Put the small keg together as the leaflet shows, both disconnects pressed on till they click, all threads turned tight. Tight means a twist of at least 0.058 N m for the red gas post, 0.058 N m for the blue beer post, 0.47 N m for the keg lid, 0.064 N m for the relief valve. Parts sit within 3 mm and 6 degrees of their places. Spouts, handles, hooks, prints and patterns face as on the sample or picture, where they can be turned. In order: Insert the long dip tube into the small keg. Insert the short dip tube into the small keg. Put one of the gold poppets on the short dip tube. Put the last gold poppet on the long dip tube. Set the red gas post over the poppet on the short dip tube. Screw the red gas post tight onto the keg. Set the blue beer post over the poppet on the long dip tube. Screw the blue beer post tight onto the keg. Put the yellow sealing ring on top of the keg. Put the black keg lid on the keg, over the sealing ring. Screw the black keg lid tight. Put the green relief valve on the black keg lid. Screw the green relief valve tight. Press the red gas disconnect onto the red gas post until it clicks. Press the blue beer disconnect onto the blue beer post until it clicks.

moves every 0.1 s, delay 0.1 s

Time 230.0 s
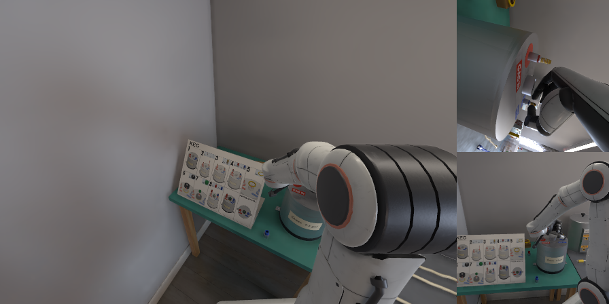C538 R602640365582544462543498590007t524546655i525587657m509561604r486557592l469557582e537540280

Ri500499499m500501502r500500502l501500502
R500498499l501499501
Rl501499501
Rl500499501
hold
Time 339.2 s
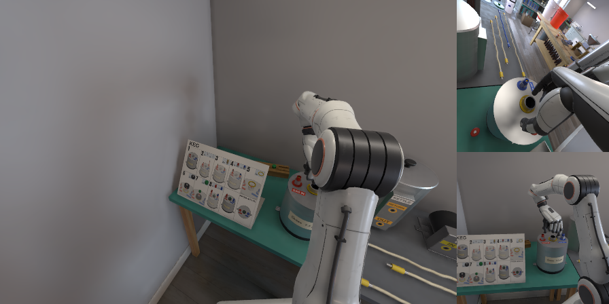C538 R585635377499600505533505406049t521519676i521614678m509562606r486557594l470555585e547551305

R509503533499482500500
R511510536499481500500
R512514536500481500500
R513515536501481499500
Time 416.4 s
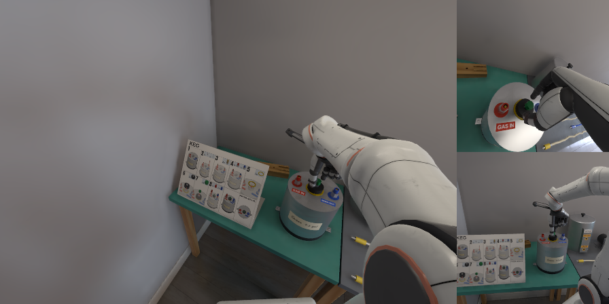C538 R585632373500600501585500553025t522535677i521599678m509562603r486558590l469556582e535538255

R491499490m500500502l500499502
R498499484r500499502
R506500483i501493499
R519500502i501491498l501500500
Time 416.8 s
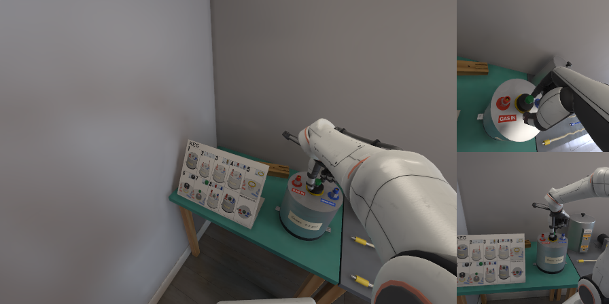C538 R582632368500600501585499553027t522535677i521603679m509562605r486557594l469555585e533539248

R527501524i500496499
R517502528i499500500
R501500521
R493498521i500501500
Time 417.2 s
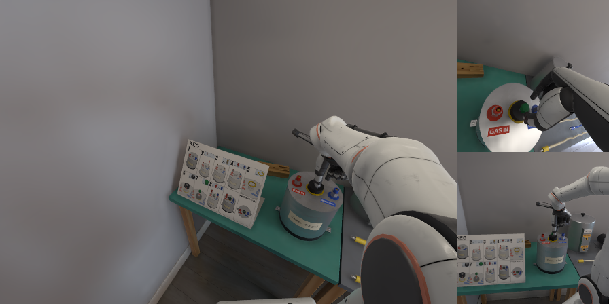C538 R589632375499600500584501554029t518530677i521597678m509562605r486557594l470555585e536538260

R491499519t504507499
R481500498t503510499
R474500475
R483499472t499500500
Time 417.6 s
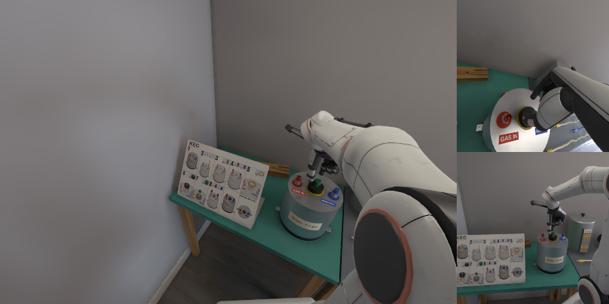C538 R583633377500600500585500553023t522536676i522598678m509562606r486557594l470555585e535538257

R498499478
R507501478
R510501480i500491499
R519500502i500490499
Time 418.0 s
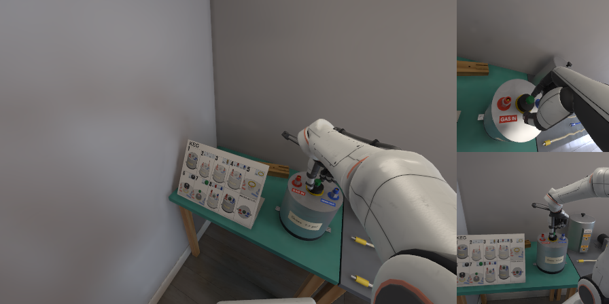C538 R582632368500600501584499554026t521535676i521603678m509562606r486557594l470555585e533539249

R527500523
R517501527i499500500
R501501521i500502500
R493499521501501499500
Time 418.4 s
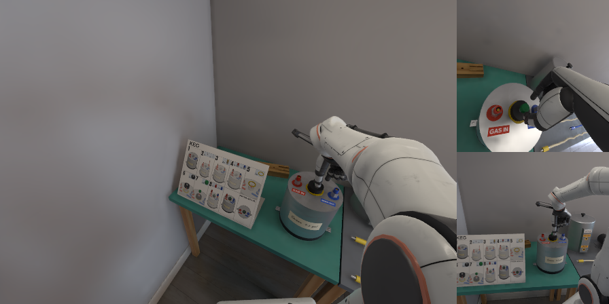C538 R589633375499600500584501554028t518530677i521597678m509562605r486557594l470555585e536538260

R491500519t504507500
R481500498t504510499
R474500476
R483498472t501500500
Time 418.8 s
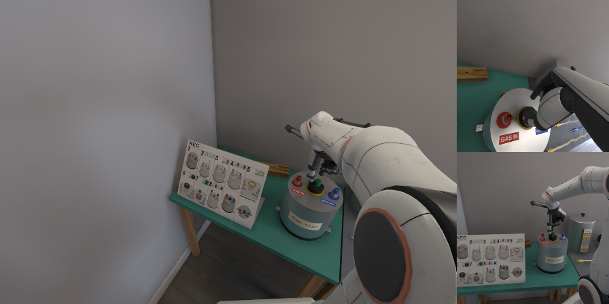C538 R583633377500600500585500553023t522536676i522598678m509562606r486557594l470555585e536538257

R499499478t499498500
R507501477
R510501479i500492499
R519500502i500491499
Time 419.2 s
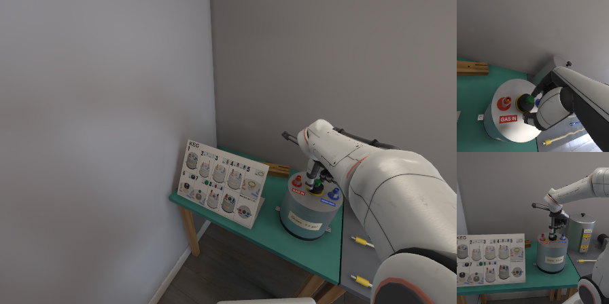C538 R582633368500600501585499553027t522535676i521603678m509562606r486557594l470555585e533539249

R526500524i500496500
R517501528i500499500
R502501521i500501500
R494499521t502503500
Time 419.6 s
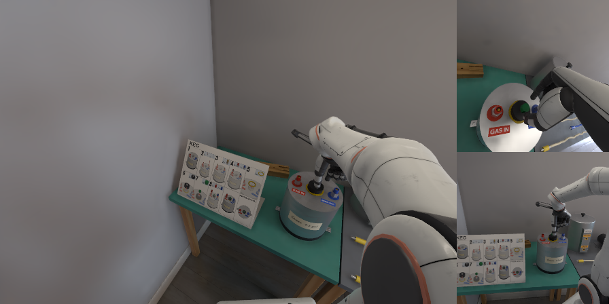C538 R590633375499600500585501553029t518530677i522597678m509562605r486557594l470555585e536538260

R490499519t504507500
R480500498t503510499
R474500475
R484499472t500501500
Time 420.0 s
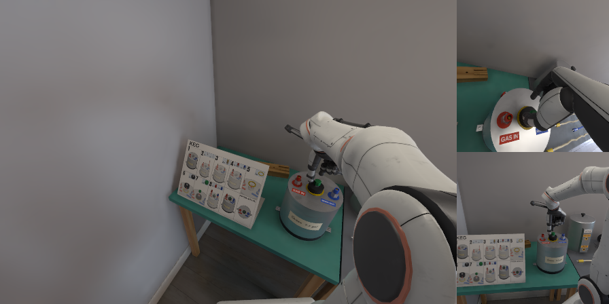C538 R583633377500600500585500553023t522536676i522598678m509562606r486557594l470555585e536538257

R498499480t500499500
R503501489t499499500
Ri500492499
Ri500491499
